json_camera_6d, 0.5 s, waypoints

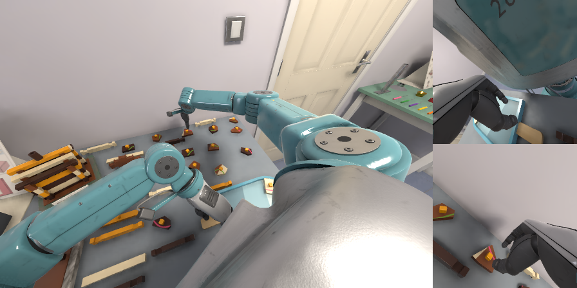R -158 -107 769, 0 70 72, -33 -68 66, 18, tips 15 24 125, 15 71 126, 6 43 74. L -5 202 385, 0 69 72, -95 -23 22, 19, tips 15 -24 125, 15 -71 126, 6 -44 74. Base. Head -50 46. Camera 550, 0 -69 -72
{"right": {"position": [-0.158, -0.107, 0.769], "rotation": [-0.945, 0.234, -0.229, -0.327, -0.678, 0.658], "gripper": 0.018, "thumb": [0.015, 0.024, 0.125], "index": [0.015, 0.071, 0.126], "middle": [0.006, 0.043, 0.074]}, "left": {"position": [-0.005, 0.202, 0.385], "rotation": [-0.315, 0.689, -0.653, -0.949, -0.226, 0.220], "gripper": 0.019, "thumb": [0.015, -0.024, 0.125], "index": [0.015, -0.071, 0.126], "middle": [0.006, -0.044, 0.074]}, "base": [0.000, 0.000, 0.000], "head": [-0.871, 0.807]}

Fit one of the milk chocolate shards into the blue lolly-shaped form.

{"right": {"position": [-0.160, -0.097, 0.778], "rotation": [-0.948, 0.230, -0.221, -0.319, -0.688, 0.652], "gripper": 0.012, "thumb": [0.015, 0.030, 0.125], "index": [0.016, 0.063, 0.126], "middle": [0.006, 0.043, 0.074]}, "left": {"position": [-0.005, 0.202, 0.385], "rotation": [-0.315, 0.689, -0.653, -0.949, -0.225, 0.220], "gripper": 0.018, "thumb": [0.015, -0.023, 0.125], "index": [0.015, -0.070, 0.126], "middle": [0.006, -0.044, 0.074]}, "base": [0.000, 0.000, 0.000], "head": [-0.871, 0.807]}
